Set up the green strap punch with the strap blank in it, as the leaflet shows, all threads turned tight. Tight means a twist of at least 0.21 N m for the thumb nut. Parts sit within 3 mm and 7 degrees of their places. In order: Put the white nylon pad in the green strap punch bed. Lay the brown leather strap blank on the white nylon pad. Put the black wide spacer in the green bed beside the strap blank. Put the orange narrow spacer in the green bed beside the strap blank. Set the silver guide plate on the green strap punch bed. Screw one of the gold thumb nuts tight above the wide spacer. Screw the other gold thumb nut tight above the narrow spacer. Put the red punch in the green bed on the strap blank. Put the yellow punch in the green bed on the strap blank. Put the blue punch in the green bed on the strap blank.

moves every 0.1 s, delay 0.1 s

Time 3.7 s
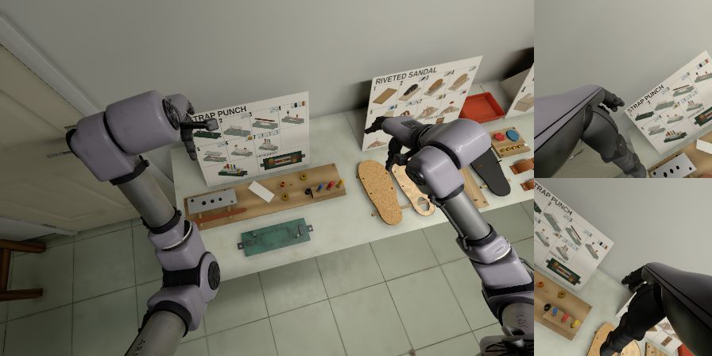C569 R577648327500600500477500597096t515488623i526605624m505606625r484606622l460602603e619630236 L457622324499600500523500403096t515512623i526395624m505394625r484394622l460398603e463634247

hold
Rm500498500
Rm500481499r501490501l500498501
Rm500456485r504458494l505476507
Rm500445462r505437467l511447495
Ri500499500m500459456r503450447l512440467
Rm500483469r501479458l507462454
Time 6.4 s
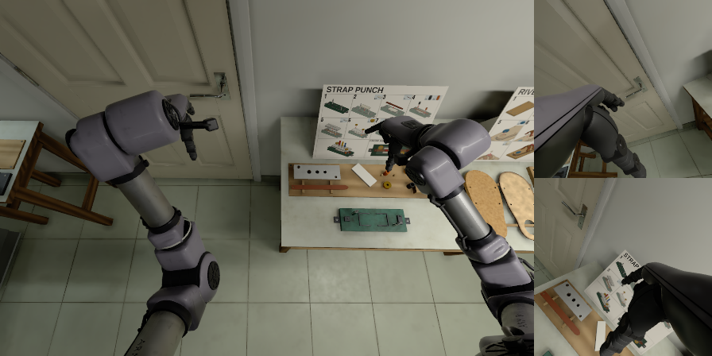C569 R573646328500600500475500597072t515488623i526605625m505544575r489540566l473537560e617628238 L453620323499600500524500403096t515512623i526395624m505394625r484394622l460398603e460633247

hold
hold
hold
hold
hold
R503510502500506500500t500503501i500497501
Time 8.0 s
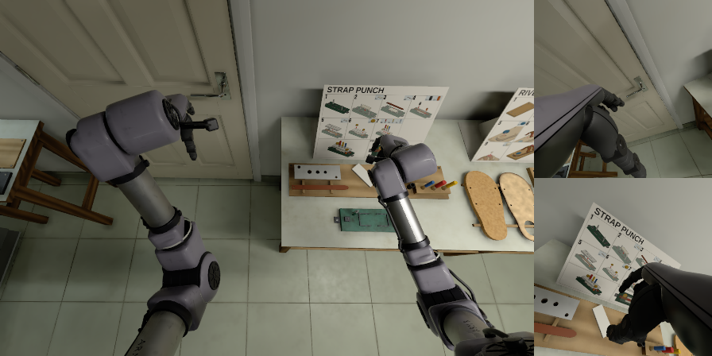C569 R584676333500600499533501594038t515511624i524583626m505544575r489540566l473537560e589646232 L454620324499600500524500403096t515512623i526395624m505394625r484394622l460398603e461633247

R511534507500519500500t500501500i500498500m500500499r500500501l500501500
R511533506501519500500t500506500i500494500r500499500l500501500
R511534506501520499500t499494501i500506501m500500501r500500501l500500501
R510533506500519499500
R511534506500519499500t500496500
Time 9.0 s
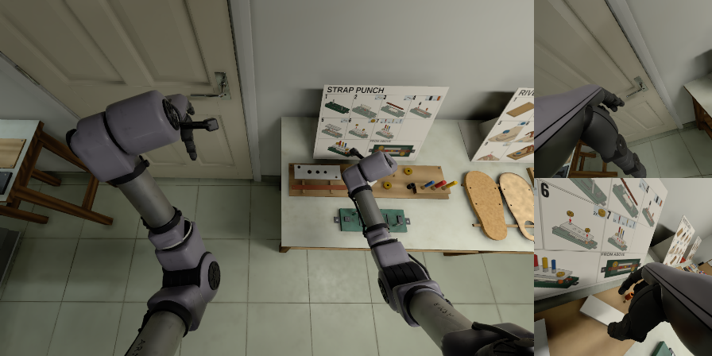C569 R595710339500600500584500554034t515513625i523580626m505544574r489540566l473538559e573647246 L454620324499600500524500403096t515512623i526395624m505394625r484394622l460398603e461633247

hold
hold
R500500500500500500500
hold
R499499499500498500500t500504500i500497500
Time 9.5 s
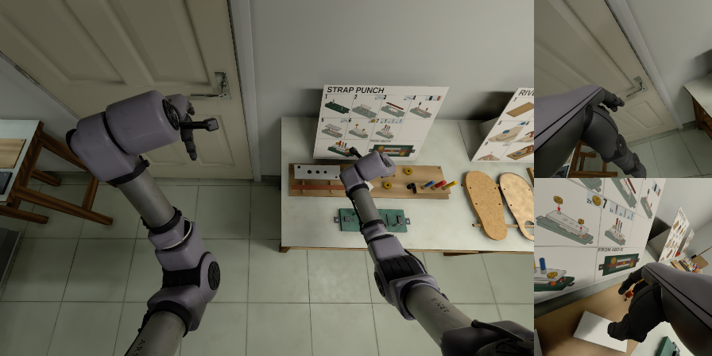C569 R596712340500600500586500551034t515513625i523580626m505544574r489540566l473538559e573647246 L454620324499600500524500403096t515512623i526395624m505394625r484394622l460398603e461633247

R494495494500492500500t500507500i500494500
R490491488500486500500t500510500i499491500
R488491486500484500500t500510500i500494500
R490492488500486500500t500504500i500494500
R494495494500492501500t500503500i500495500
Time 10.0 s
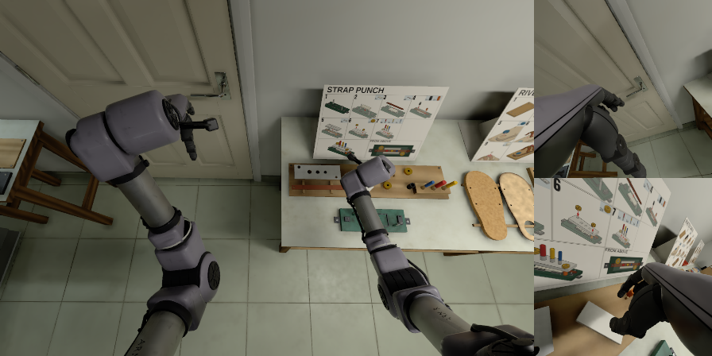C569 R593709336500600500577500564020t515523625i523571626m505544574r489540566l473538559e575649239 L454620324499600500524500403096t515512623i526395624m505394625r484394622l460398603e461633247

Rt500505499i499492498
R500500500t499500500i500498500
R500500500500500500500t499500500i500501500
R500503499t500501500i500500501
R501510500t500505500i499496500
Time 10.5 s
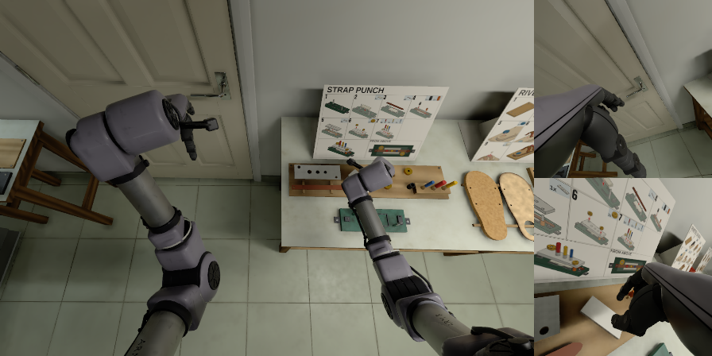C569 R591708334500600500572500569014t515526624i522566626m505544574r489540566l473538559e576650235 L454620324499600500524500403096t515512623i526395624m505394625r484394622l460398603e461633247

R501517499
R501522499t501507499i500493498r500500499
R501523499t500499500i500499500r500499500
R500519500t500501500i500498500r500500501
R500513500t500509497i499491497m500500498r500500498l500500498
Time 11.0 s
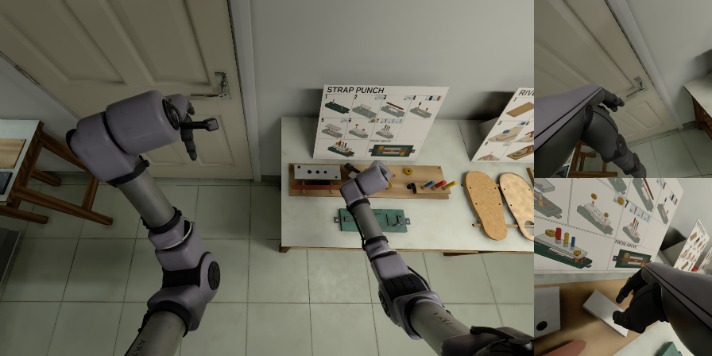C569 R592718334500600500572500569006t515531624i522560625m505544574r489540566l473538559e574650237 L454620324499600500524500403096t515512623i526395624m505394625r484394622l460398603e461633247

R500507500t500501500i500501500m500499500r500501500l500499500
Rt500498501m500500501l500500501
R500500500m500500501r500500501l500500501
hold
hold
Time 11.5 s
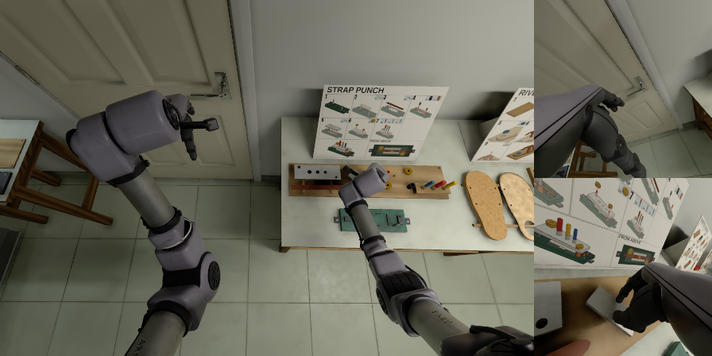C569 R591720334500600500572500569006t515532625i522561625m505544574r489540566l473538560e573650238 L454620324499600500524500403096t515512623i526395624m505394625r484394622l460398603e461633247

hold
R501500500
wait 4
R500502500
R500504500
R500506500
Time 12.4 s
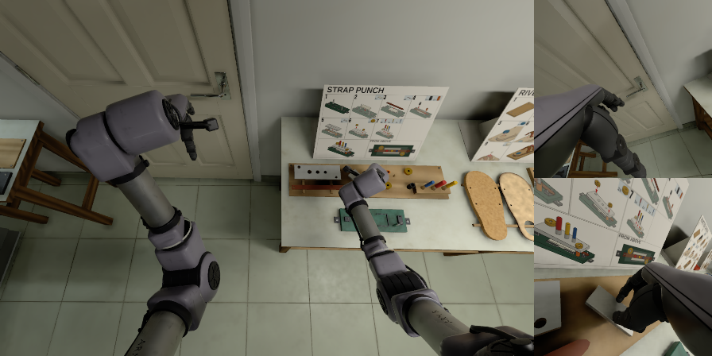C569 R592721334500600500572500569006t515531625i522561625m505544574r489540566l473538559e573649238 L454620324499600500524500403096t515512623i526395624m505394625r484394622l460398603e461633247

R500506501
R500500499
R500500498
hold
hold
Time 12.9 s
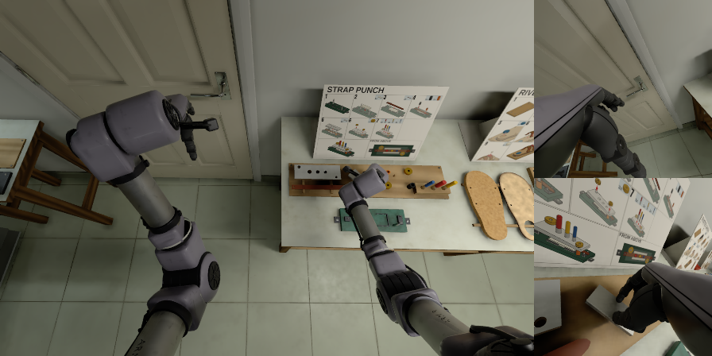C569 R592721334500600500572500569007t515531625i522561625m505544574r489540566l473538559e573649238 L454620324499600500524500403096t515512623i526395624m505394625r484394622l460398603e461633247

hold
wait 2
R499501500500499499500
hold
Rt501501499
hold
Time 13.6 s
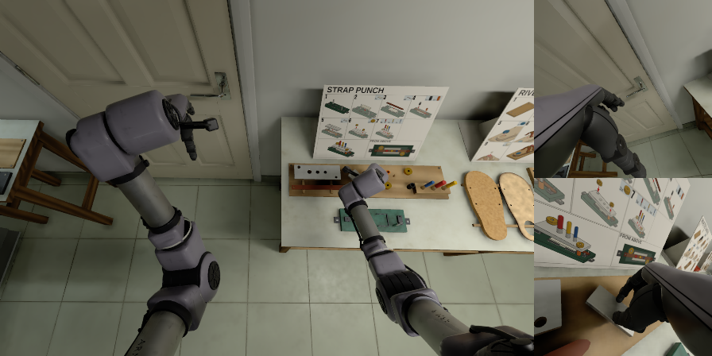C569 R592721334501600500572500570006t515532624i522561625m505544574r489540566l473538559e573649238 L454620324499600500524500403096t515512623i526395624m505394625r484394622l460398603e461633247

R500501500500501500500
R500501500500502500500
R500501500500503500500t500499500
R500500500500506500500t500504499i500495498m500500499r500500499l500500499
R499500499500509500500t500510498i499490497m500500497r500500497l500500497
R499500499500512500500t501514496i499486495
